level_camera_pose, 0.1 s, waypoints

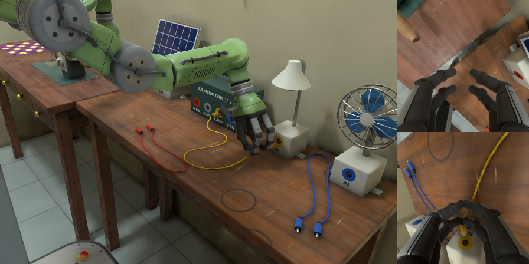R 174 470 793, 31 88 -37, -52 48 71, 0, tips 19 -4 148, 18 7 148, -18 7 147, -18 -11 147. L -327 387 1284, 3 100 5, 100 -3 4, 24, tips 18 20 147, 18 -20 147, -18 -20 147, -18 20 146. Base. Camera 522, 1 47 88, 100 -2 0
R544618448531588463448548571000t500500500i500500500m500500500r500500500 L418597571503600505600497504024t500500500i500500500m500500500r500500500 B500500500

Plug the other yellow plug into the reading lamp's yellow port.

R547618451534588466450547573000t500512494i500481491m500485493r500515494 L418597571502600506600498503024i500500501m500500501r500500501
